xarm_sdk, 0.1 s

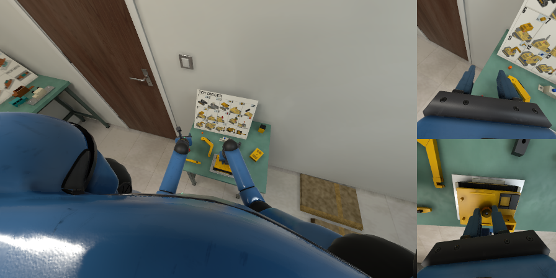R 429 -3 74, 0 0 -100, 25 -97 0, 25. L 511 295 136, 71 26 -65, 35 -94 0, 50. Base. Camera 94 18 933, 48 13 -87, 27 -96 0
right.set_servo_cartesian([428.9, -3.3, 73.8, 179.8, -0.2, 14.5])
right.set_gripper_position(230)
left.set_servo_cartesian([511.1, 295.1, 135.8, 179.8, -49.5, 20.5])
left.set_gripper_position(448)
base.move(0.0, 0.0, 0.0)

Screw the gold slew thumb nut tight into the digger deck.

right.set_servo_cartesian([428.9, -3.3, 74.0, 179.8, -0.2, 14.4])
right.set_gripper_position(4)
left.set_servo_cartesian([511.1, 295.2, 135.8, 179.8, -49.5, 20.5])
